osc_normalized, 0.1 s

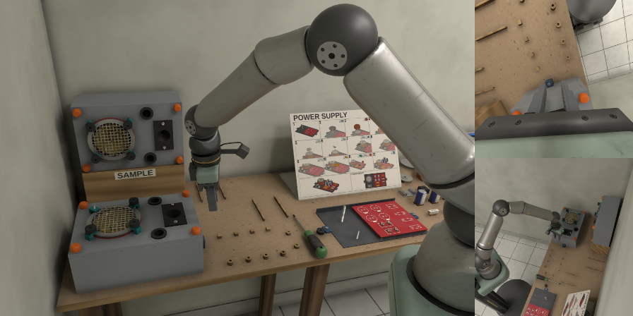R 566 -98 169, -9 -9 -99, -34 94 -6, 27. Base. Camera 295 597 670, 26 -85 -45, -95 -31 4

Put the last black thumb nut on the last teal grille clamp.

[-0.122, -0.092, -0.014, -0.024, 0.031, 0.042, 0.42, 0.000, 0.000, 0.000]
